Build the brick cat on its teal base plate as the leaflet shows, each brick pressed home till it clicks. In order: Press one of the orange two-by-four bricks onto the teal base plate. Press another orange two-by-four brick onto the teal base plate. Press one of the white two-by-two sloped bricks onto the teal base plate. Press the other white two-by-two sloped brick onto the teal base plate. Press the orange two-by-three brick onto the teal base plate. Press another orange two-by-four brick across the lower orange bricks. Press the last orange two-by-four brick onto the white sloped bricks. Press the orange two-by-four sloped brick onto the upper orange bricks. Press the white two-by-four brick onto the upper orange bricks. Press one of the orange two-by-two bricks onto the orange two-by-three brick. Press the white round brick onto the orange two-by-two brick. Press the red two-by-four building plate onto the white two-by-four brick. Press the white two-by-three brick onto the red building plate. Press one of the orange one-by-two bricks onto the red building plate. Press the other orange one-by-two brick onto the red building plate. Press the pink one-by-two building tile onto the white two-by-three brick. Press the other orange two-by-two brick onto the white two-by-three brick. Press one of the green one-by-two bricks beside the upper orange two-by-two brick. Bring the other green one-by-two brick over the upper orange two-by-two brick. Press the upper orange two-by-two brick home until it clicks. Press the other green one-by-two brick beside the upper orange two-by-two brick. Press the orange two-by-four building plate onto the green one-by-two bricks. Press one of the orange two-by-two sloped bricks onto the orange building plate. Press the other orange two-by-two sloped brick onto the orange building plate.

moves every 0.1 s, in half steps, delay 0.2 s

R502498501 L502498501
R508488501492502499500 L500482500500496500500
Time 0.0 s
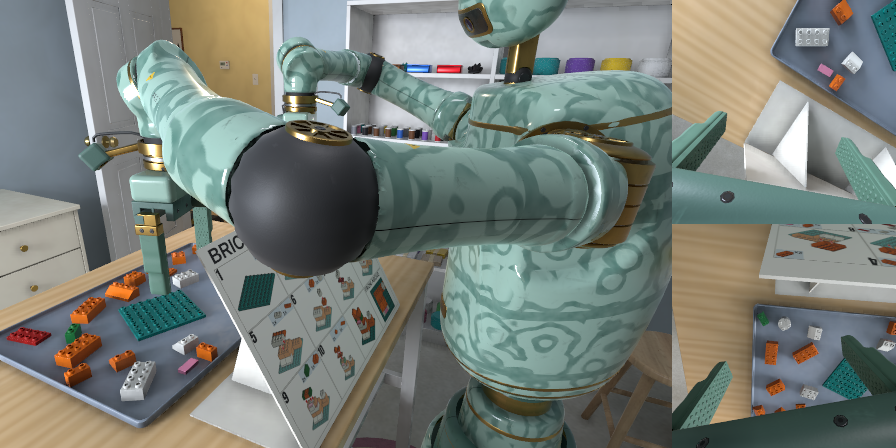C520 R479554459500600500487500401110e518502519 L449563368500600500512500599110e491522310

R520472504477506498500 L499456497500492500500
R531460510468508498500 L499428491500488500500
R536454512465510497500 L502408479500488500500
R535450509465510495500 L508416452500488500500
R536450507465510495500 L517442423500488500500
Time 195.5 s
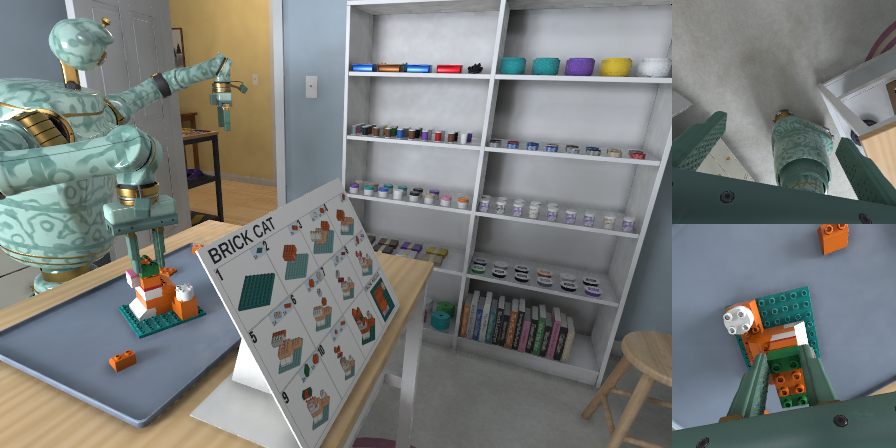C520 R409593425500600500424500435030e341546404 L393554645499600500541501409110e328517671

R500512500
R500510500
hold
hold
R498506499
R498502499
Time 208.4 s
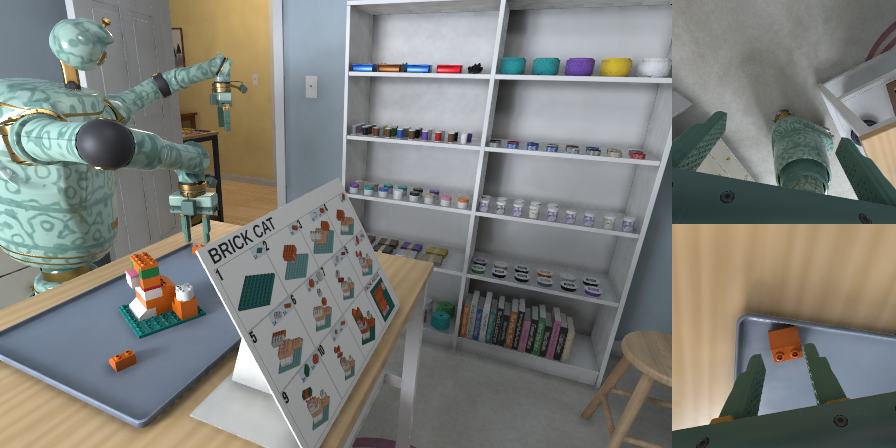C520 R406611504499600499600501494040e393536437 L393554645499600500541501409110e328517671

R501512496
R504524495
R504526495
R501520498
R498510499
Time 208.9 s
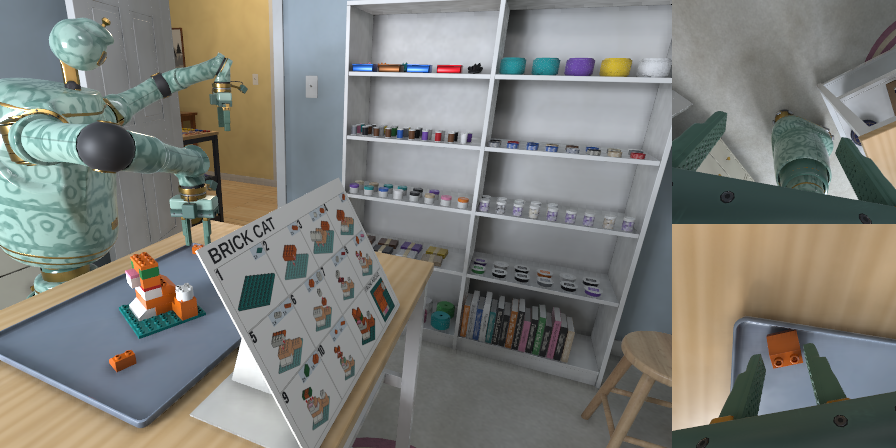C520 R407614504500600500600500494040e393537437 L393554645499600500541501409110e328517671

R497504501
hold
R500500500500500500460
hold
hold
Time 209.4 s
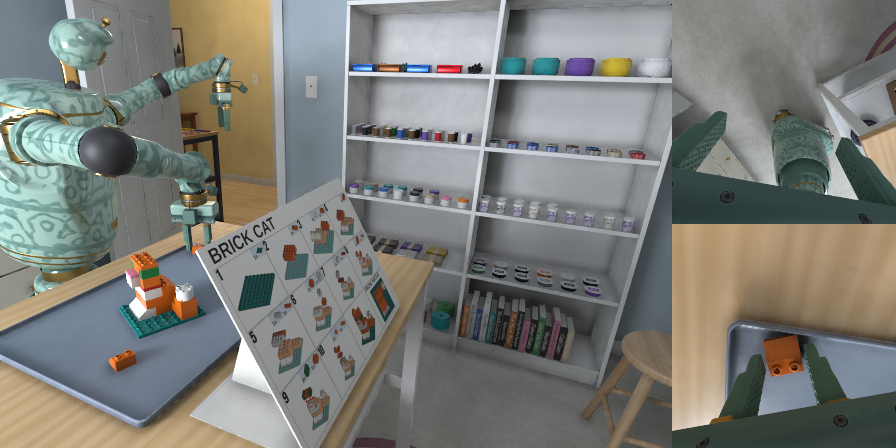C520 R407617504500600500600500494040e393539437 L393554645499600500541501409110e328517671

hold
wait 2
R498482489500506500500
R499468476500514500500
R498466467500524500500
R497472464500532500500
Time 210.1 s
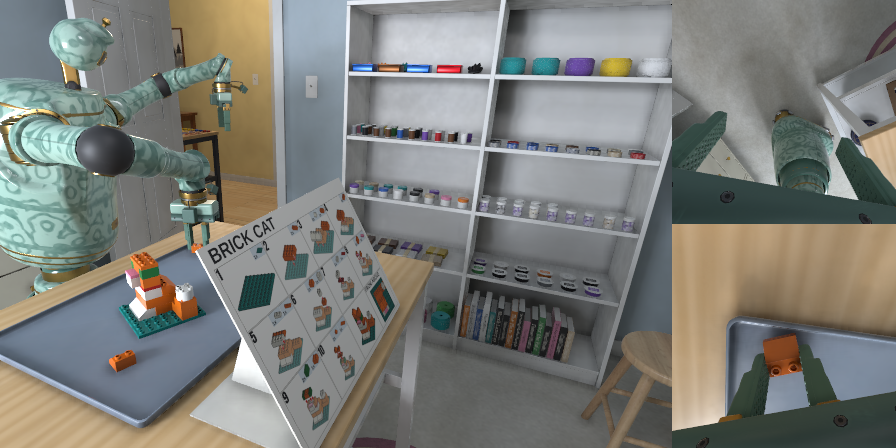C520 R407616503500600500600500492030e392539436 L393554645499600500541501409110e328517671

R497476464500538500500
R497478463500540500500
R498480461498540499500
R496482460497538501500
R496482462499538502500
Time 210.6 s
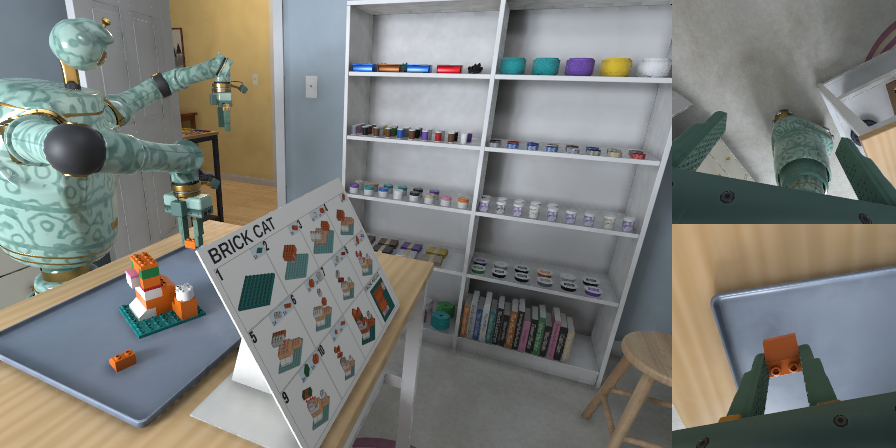C520 R406608494500600501593500464030e385537427 L393554645499600500541501409110e328517671

R496480462500538500500
R496480460500538500500
R496480460500538500500
R497480463498540499500
R497480463498540499500
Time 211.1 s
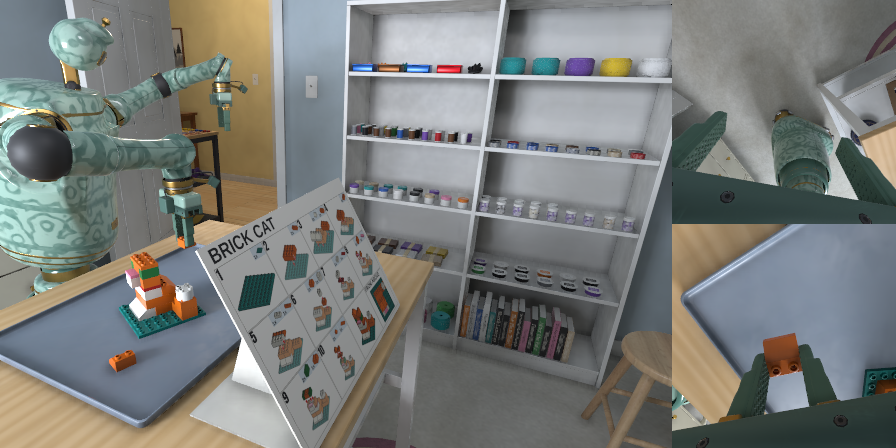C520 R405603483500600501573501431030e376537419 L393554645499600500541501409110e328517671

R496482462500538500500
R496482460500538500500
R496480460500538500500
R497480463499538502500
R497480463497538501500
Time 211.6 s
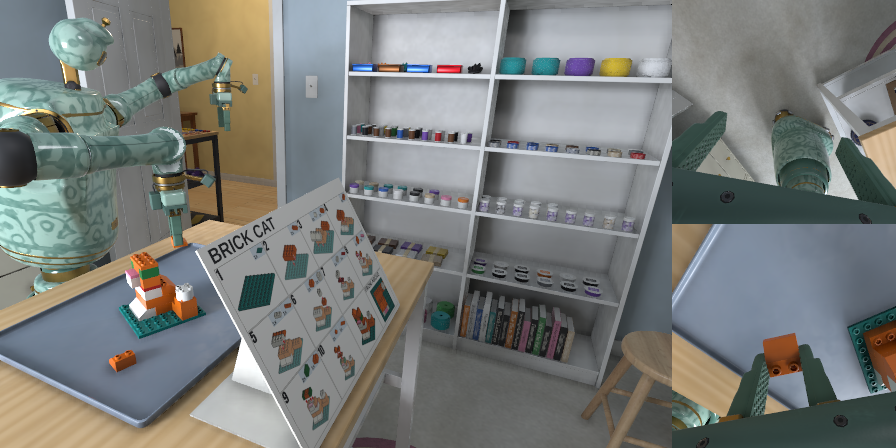C520 R404598473500600501544500410030e366538413 L393554645499600500541501409110e328517671

R496480460498538499500
R496480460500540500500
R496480462500540500500
R497480463498538499500
R496482462498538499500
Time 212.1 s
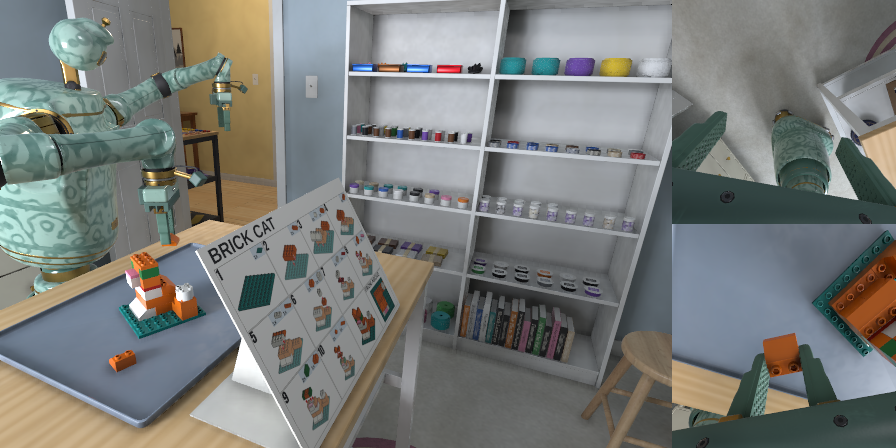C520 R404594463500600501513501401030e357539409 L393554645499600500541501409110e328517671

R496482462500538500500
R496480460500538500500
R498480461500538500500
R497480463500538500500
R496480462500540500500
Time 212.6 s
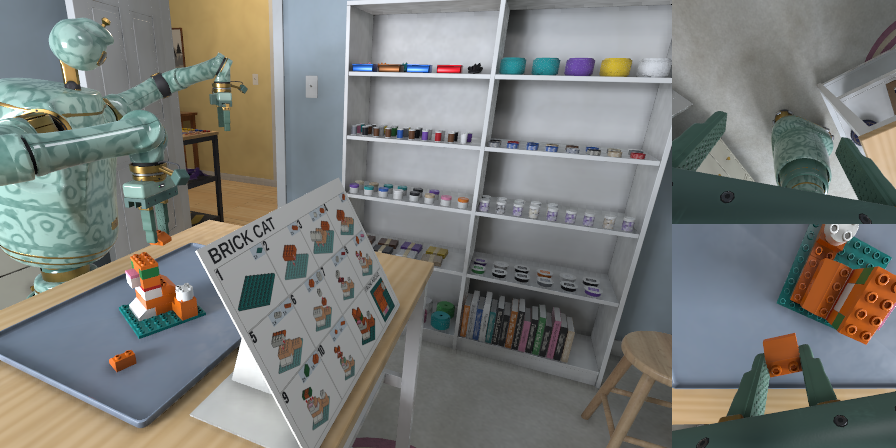C520 R403588452500600500475501403030e349541406 L393554645499600500541501409110e328517671

R496480462498540499500e481512499
R496482462499538502500e483512500
R498484461499538502500e483510500
R497488458500538500500e481508499
R494496459498536499500
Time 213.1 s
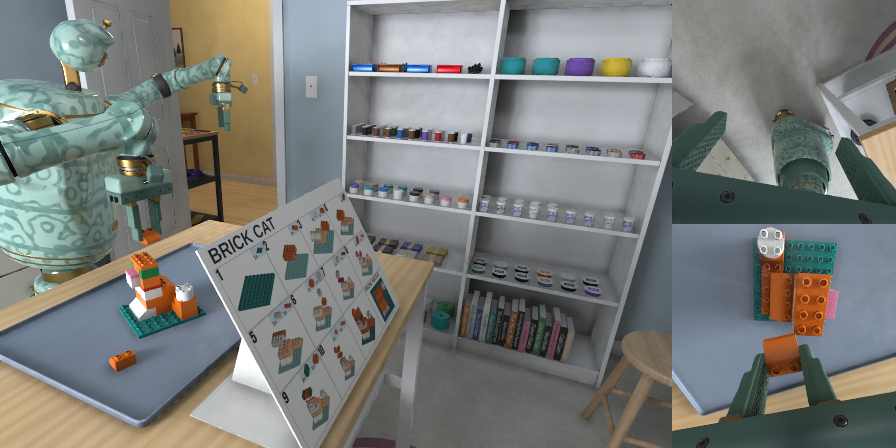C520 R402583442500600501442501418030e343544405 L393554645499600500541501409110e328518671

R496512466498528499500
R498522478500518500500
R498518489500508500500
hold
hold
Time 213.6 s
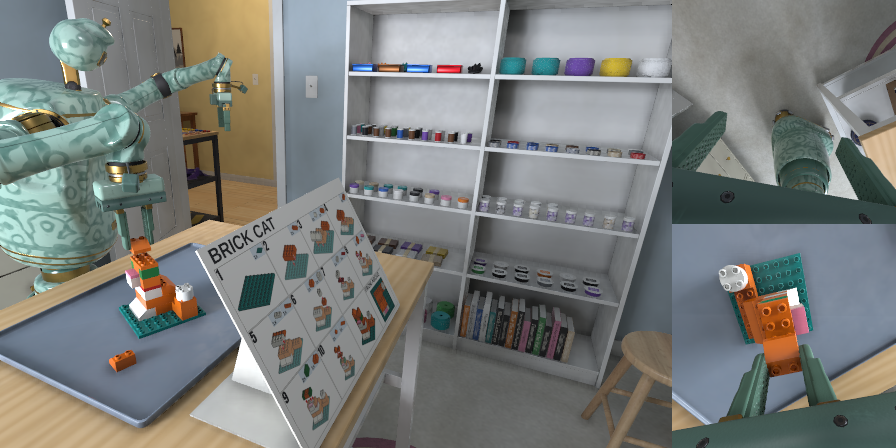C520 R401585434500600500424500435030e338546404 L393554645499600500541501409110e328517671

R500498500
R500500500
R502504501
R501508503499498502500
R499506504
R499504504
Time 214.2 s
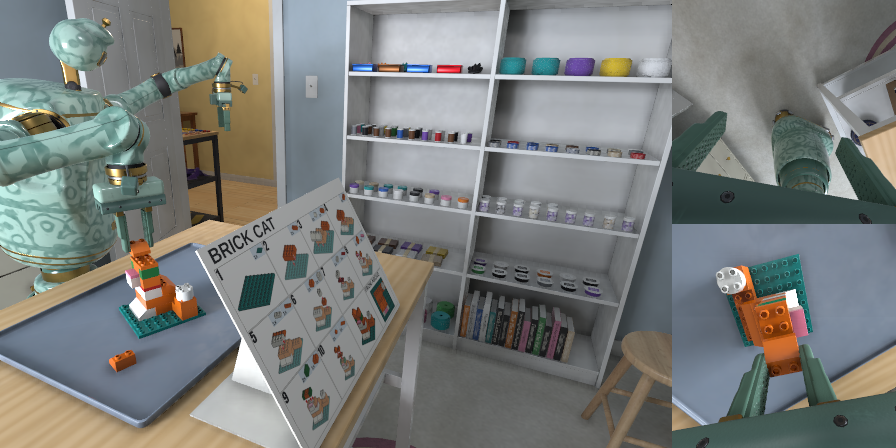C520 R401586434500600500424500435030e338546404 L393554645499600500541501409110e328517671

R497504503
R497506501
R498510499
R501516498
R501520498
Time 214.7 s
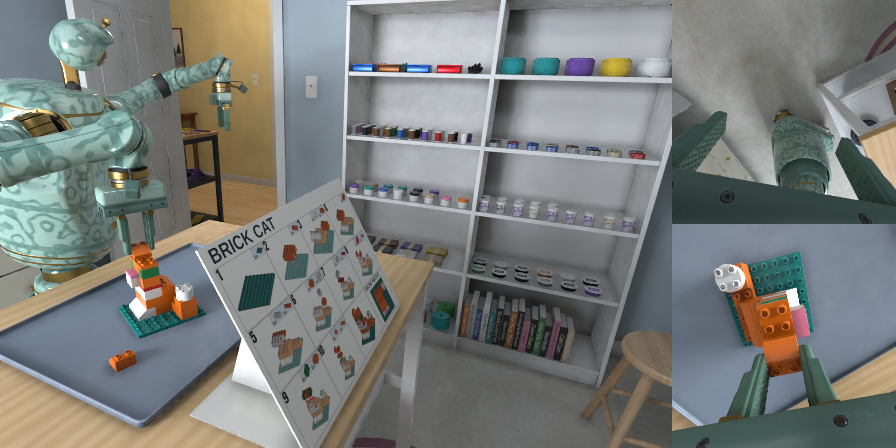C520 R401588435499600500424499435030e338546404 L393554645499600500541501409110e328517671

R501518498
R501518498
hold
R499510497
R499502497
R500500500
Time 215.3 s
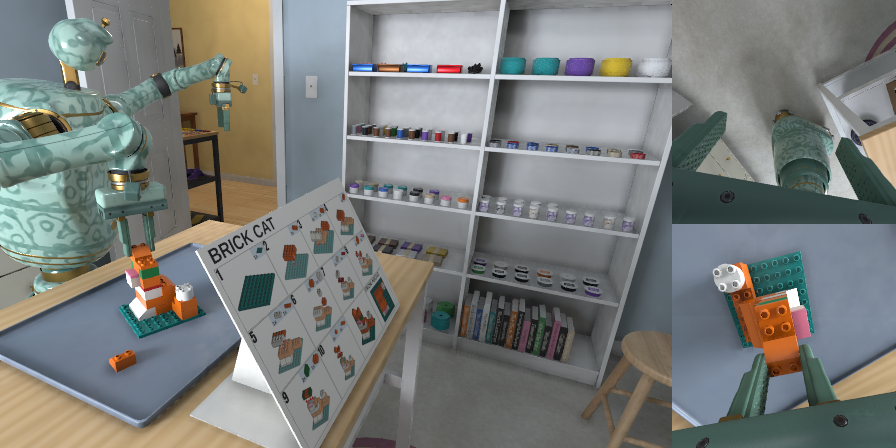C520 R401589435500600500424499435030e338546404 L393554645499600500541501409110e328517671

hold
hold
hold
R498500499500500500510
R498500499500500500507
hold
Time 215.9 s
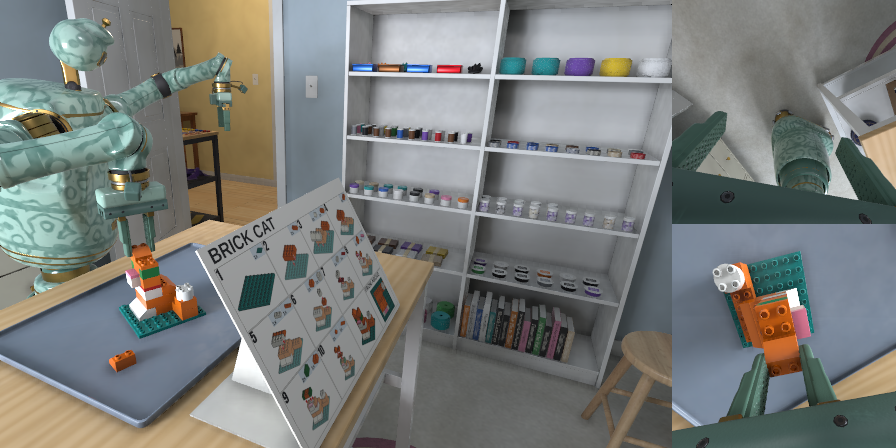C520 R401589435499600500424499435030e338546404 L393553645499600500541501409110e328517671

hold
R500496500
R501476496
R501456486
R507462455500498500500
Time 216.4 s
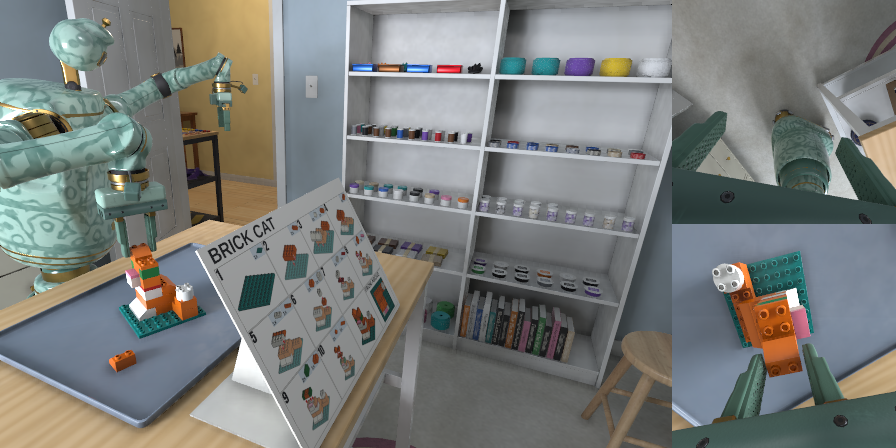C520 R401588434499600500424499435037e338546404 L393553645499600500541501409110e328517671

R511484423500496500500e487504501
R514510404500496500500e483510500
R514528403500496500510e487508499
R515536401500496500500e492504499
R515540401498496499500e497502501
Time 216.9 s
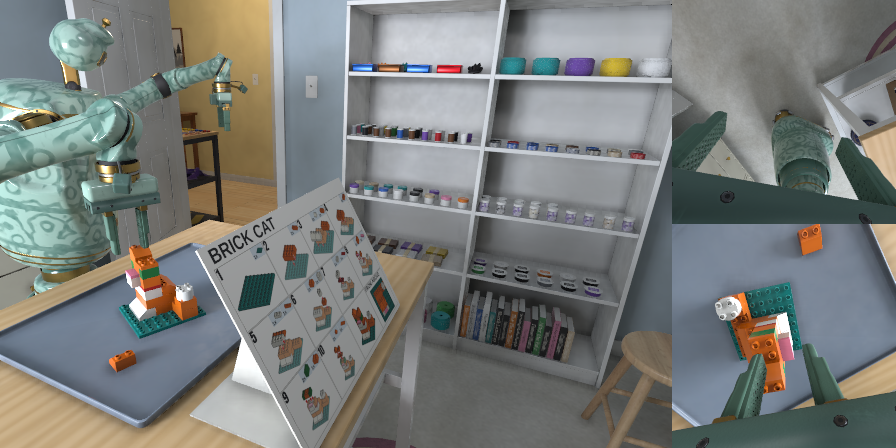C520 R403583421500600500426500433037e336546404 L393553645499600500541501409110e328517671

R516546405498496499500e504502501
R515552411498496499500
R510568431498496499500
R506582453497496497500
R502578477497496497500
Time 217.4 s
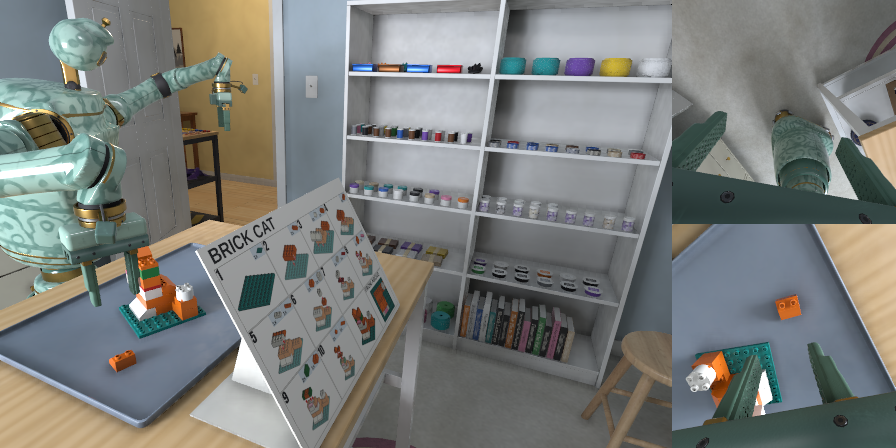C520 R407594396499600501428500430047e337546404 L393553645499600500541501409110e328517671

R501562492499496497500
R500534500
R500512500
hold
hold
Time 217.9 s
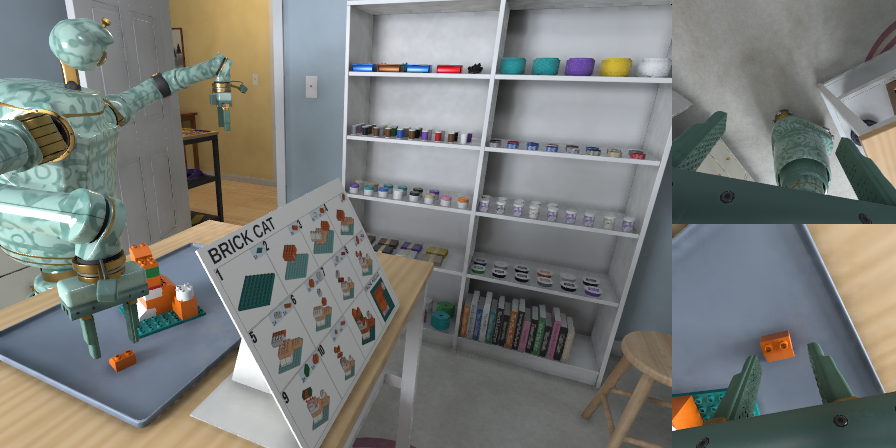C520 R408611390500600500430500428047e338547404 L393554645499600500541501409110e328517671

hold
hold
R499500502
hold
R500500500
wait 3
R502512505
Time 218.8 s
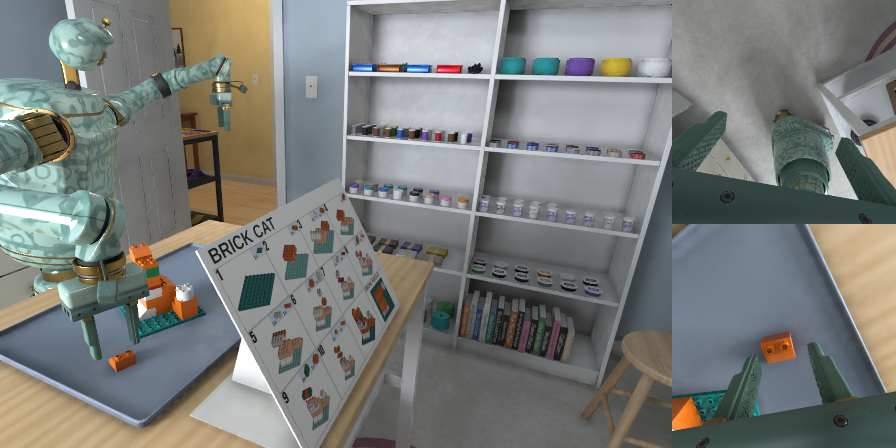C520 R408611390500600500430500428047e338547404 L393554645499600500541501409110e328517671

R505526510e507508503
R503528508
R503520503
R500512500
R498504499
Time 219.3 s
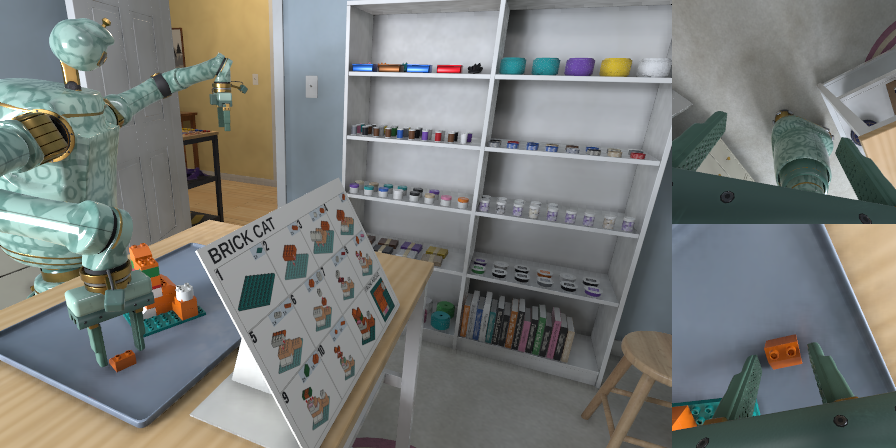C520 R409616391500600500430500428047e339548404 L393554645499600500541501409110e328517671

hold
R500498500500500500460
R500498500500500500460
R500500500500500500467
hold
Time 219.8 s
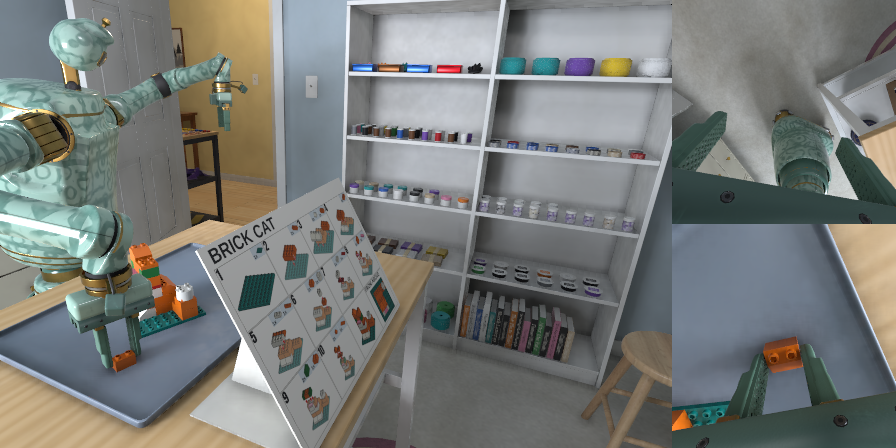C520 R409617391500600500430500428031e340548404 L393553645499600500541501409110e328517671

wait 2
R497476501
R497450501
R499424502500502500500
R500410506499504502500
R497408525499506502500
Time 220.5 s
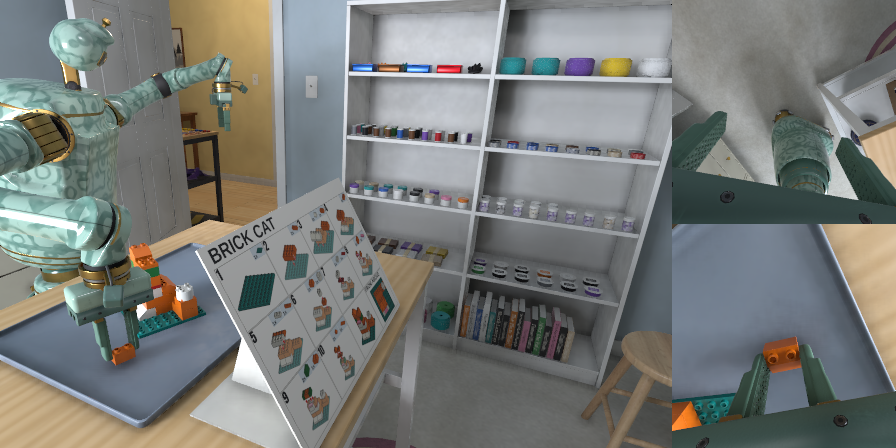C520 R409612391501600500430501428030e339548404 L393554645499600500541501409110e328517671

R497416546500506500500
R495432567502504501500
R496446582501504503500
R496454593501506503500e509498504
R495460595502506501500e514498503
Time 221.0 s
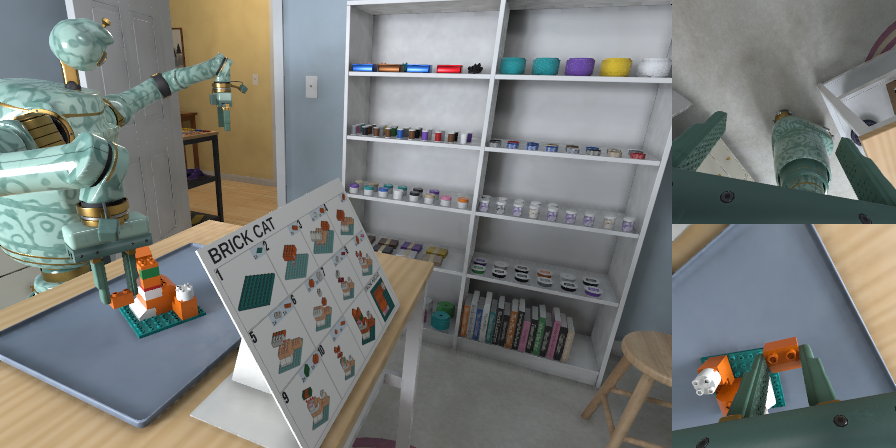C520 R409591400501600500427501431030e337545404 L393553645499600500541501409110e328517671

R495472590502504501500e516498502
R494486581502504501500
R496508559
R498522533500502500500
R497520514
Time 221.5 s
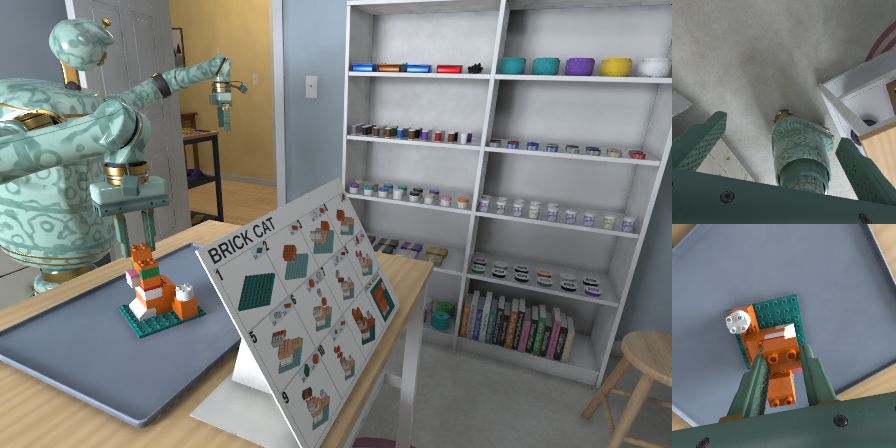C520 R408582422500600500424500434030e341544404 L393554645499600500541501409110e328517671

R499508504
hold
hold
R497502503
R496506505
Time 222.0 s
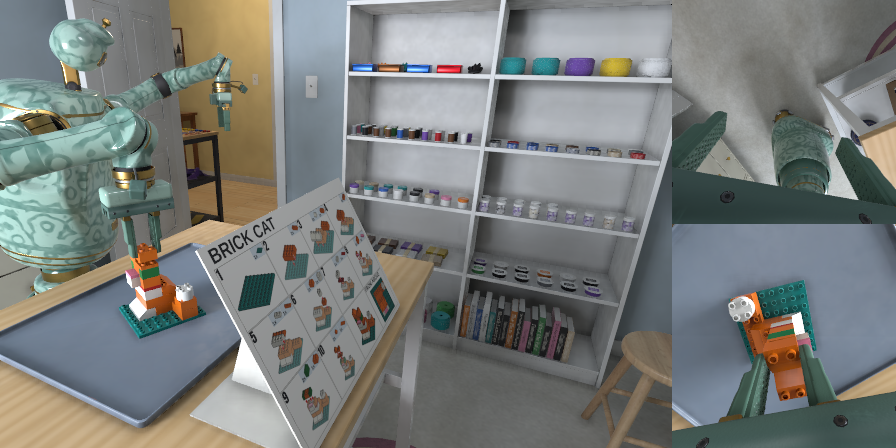C520 R408586427500600500424500435030e341545404 L393554645499600500541501409110e328517671

R496506505
R499506502
R500506500
R500506500
R500510500
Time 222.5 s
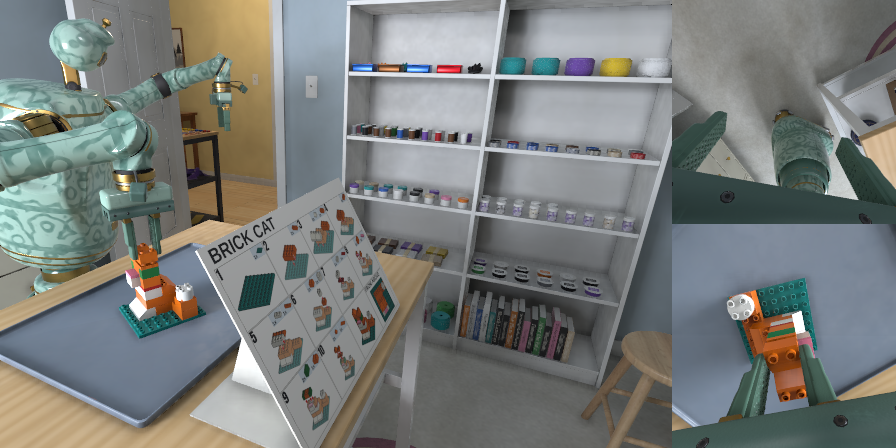C520 R407587428500600500424500435030e341545404 L393554645499600500541501409110e328517671

R498516499
R498520499
R498518499
hold
hold
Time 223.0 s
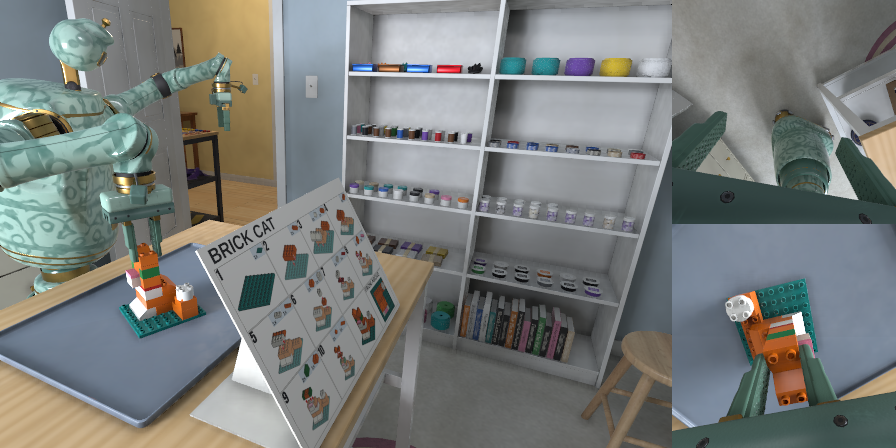C520 R407588428501600499424500435030e341545404 L393554645499600500541501409110e328517671

R498510499
R498502499
R498500499
hold
hold
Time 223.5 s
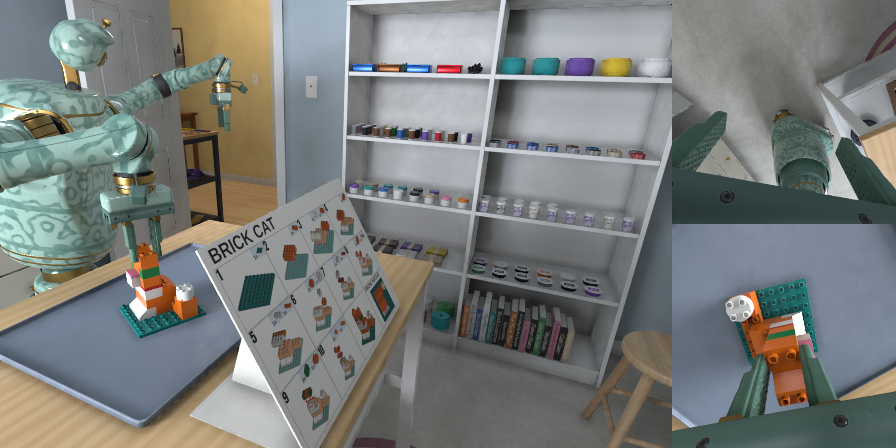C520 R407588428501600499424500435030e340545404 L393554645499600500541501409110e328517671

R499500502501500503510
R499500502501500503507
R500496500
R498478499
R499458497
R502436490
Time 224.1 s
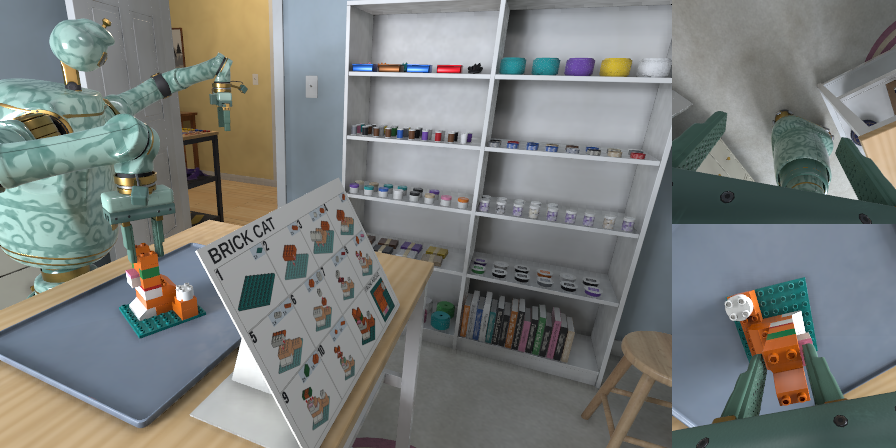C520 R407588428499600500424499435037e341545404 L393553645499600500541501409110e328517671

R504426478
R508432462
R510448452
R509464454
R507476464500500500540
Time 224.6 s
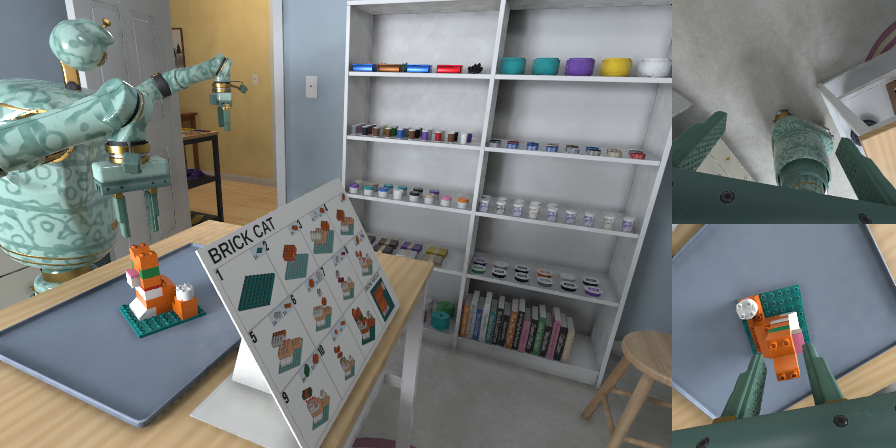C520 R408573423500600500424500435037e343542405 L393554645499600500541501409110e328517671

R504486480498500499540
R500494494498500499540
R498500499500500500534
R498500499
hold
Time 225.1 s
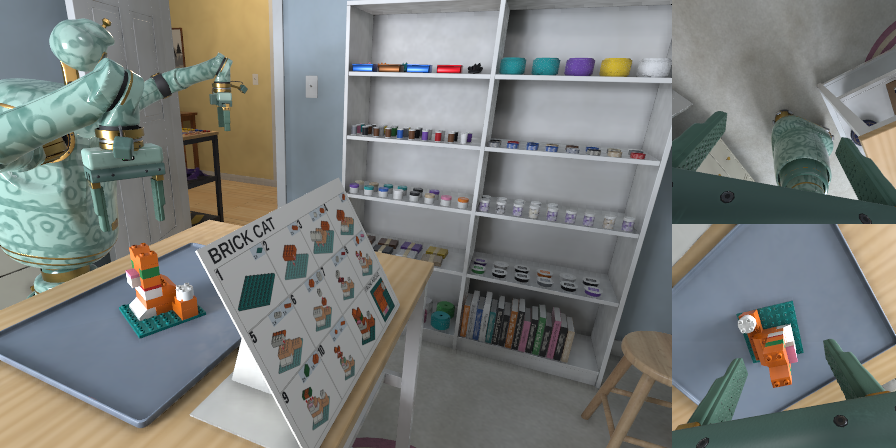C520 R410567415500600500424500435077e345541405 L393554645499600500541501409110e328517671

hold
hold
hold
hold
hold
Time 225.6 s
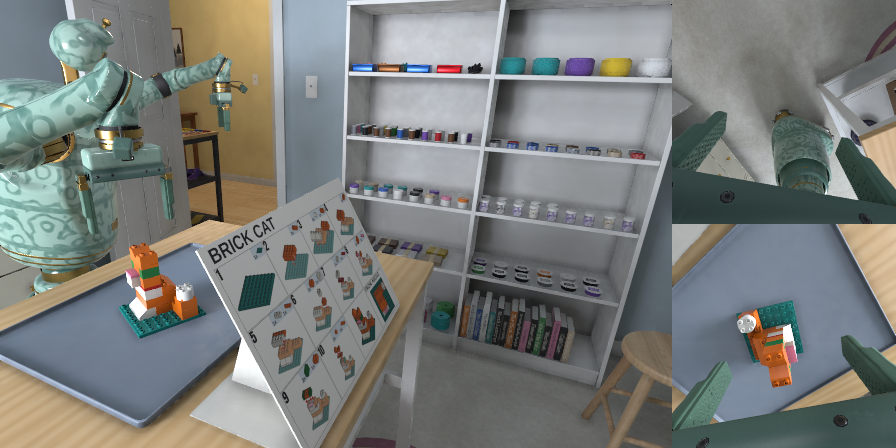C520 R410567415500600500424500435110e345541405 L393554645499600500541501409110e328517671

hold
hold
hold
hold
hold
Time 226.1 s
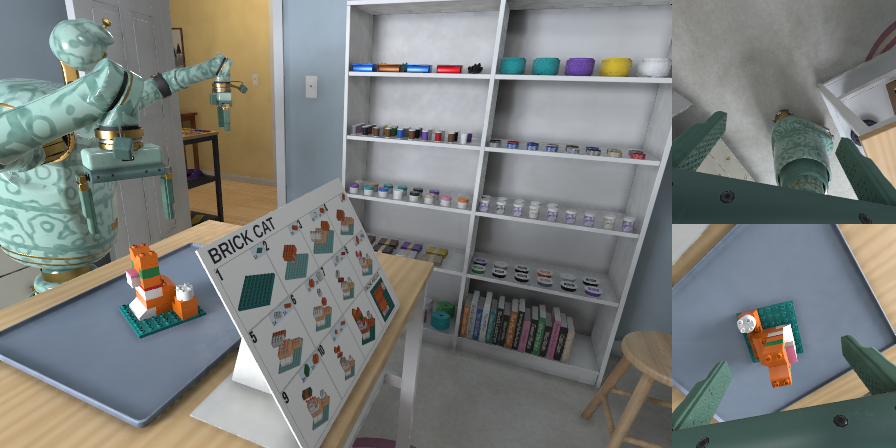C520 R410567415500600500424500435110e345541405 L393554645499600500541501409110e328517671

done
